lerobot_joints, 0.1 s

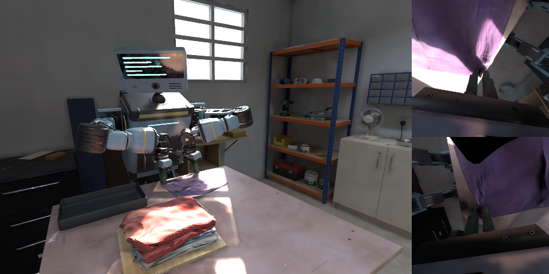R joints 118 22 -106 137 81 -78 18, 276 -67 893, 1 1 -100, 99 14 1, 10. L joints 121 22 -110 141 89 -86 35, 250 131 895, -3 25 -97, -99 -13 0, 12. Torso joints 424. Base. Camera 1205 -397 1330, -83 52 -22, 53 85 -2
{"right_j1.pos": 118.5, "right_j2.pos": 22.2, "right_j3.pos": -105.8, "right_j4.pos": 137.3, "right_j5.pos": 81.2, "right_j6.pos": -77.6, "right_j7.pos": 17.7, "right_grip.pos": 9, "left_j1.pos": 121.4, "left_j2.pos": 22.0, "left_j3.pos": -110.0, "left_j4.pos": 141.1, "left_j5.pos": 88.8, "left_j6.pos": -85.9, "left_j7.pos": 35.1, "left_grip.pos": 11, "t1.pos": 424.5, "forward.pos": 0.0, "left.pos": 0.0, "turn_left.pos": 0.0}

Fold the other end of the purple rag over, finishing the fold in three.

{"right_j1.pos": 118.2, "right_j2.pos": 22.5, "right_j3.pos": -106.0, "right_j4.pos": 136.6, "right_j5.pos": 81.3, "right_j6.pos": -77.3, "right_j7.pos": 16.7, "right_grip.pos": 7, "left_j1.pos": 121.2, "left_j2.pos": 22.4, "left_j3.pos": -110.6, "left_j4.pos": 140.4, "left_j5.pos": 88.2, "left_j6.pos": -85.8, "left_j7.pos": 34.2, "left_grip.pos": 8, "t1.pos": 424.1, "forward.pos": 0.0, "left.pos": 0.3, "turn_left.pos": 0.0}
